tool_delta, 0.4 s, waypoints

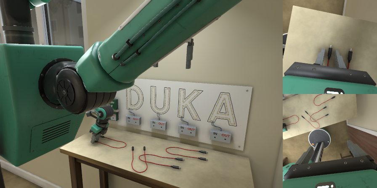R 103 42 623, 0 100 0, 84 0 -54, 110. L -280 515 979, -39 90 19, 44 0 90, 32. Camera 532, 0 23 97, 100 0 0

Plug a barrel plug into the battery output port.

R500500500500500500500 L500500500500499500468
